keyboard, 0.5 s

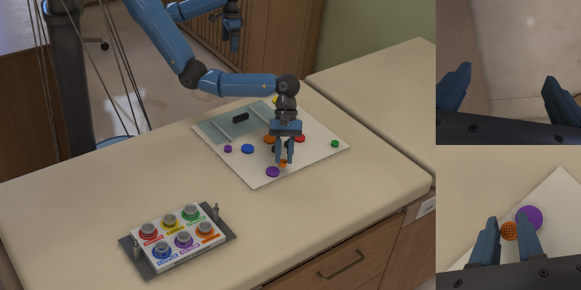R 242 1086 1264, 0 87 -50, -100 0 0, 25. L 92 1109 2012, 0 100 0, -30 0 95, 94. Base. Camera 1925, 2 63 77, 100 -4 0

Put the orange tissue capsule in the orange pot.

R> a77 r24 s92 x2
